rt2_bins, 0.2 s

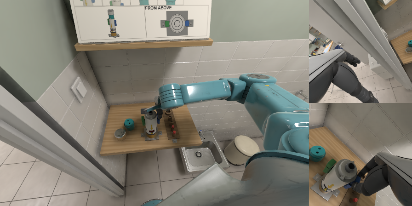R 427 -226 172, -3 1 -100, 93 -37 -3, 6, tips 15 30 124, 16 58 126, 7 45 63. L 284 292 509, 0 0 -100, -100 0 0, 96, tips 15 12 123, 21 -106 124, 4 -106 125. Base. Head -28 45. Camera 126 -39 605, 62 -33 -71, -47 -88 0

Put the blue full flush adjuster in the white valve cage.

0 128 128 120 128 128 128 255 128 128 128 128 128 128 128 128 128 128 128 128 128 128 128 0 128 128 128 128 128 128 128 128 128 128 128 128 128 128
